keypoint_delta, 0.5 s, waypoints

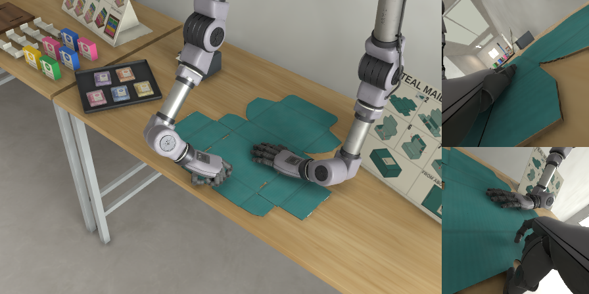R -20 1093 1054, 14 99 0, 99 -14 3, 31, tips 14 15 109, 24 77 110, 5 44 74, -11 40 66, -27 38 59. L 181 1149 1149, -30 91 27, 66 41 -63, 31, tips 56 -103 74, 30 -144 96, 5 -154 100, -20 -145 97, -44 -122 85. Base. Camera 1915, 0 67 74, 100 0 0

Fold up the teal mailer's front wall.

R507501506504498501495499501t503502500i500500500m500500500r500500500l500500500 L497507504504499500523516482t500499501i498513513m500509510r501509509l500499500 B500500500
